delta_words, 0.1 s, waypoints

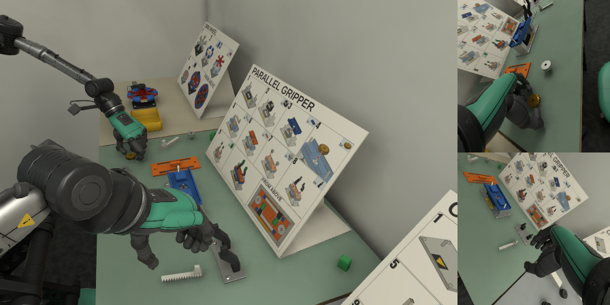R -82 362 296, -1 100 0, 66 0 75, 40, tips 15 19 124, 21 74 126, 4 74 125, -12 75 122, -28 77 109. L -285 522 762, 1 100 -1, -83 1 55, 26, tips 17 -18 107, 17 -75 107, 6 -43 74, -10 -40 66, -22 -39 59. Base. Camera 1342, 1 55 84, 100 -2 0

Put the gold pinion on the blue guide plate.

R up 1 near 1 open 1t500500500i500500500m500500500r500500500l500500500 L down 3 tipaway 0 open 1t500500500i500500500m501500501r500500500l501500500 B500500500
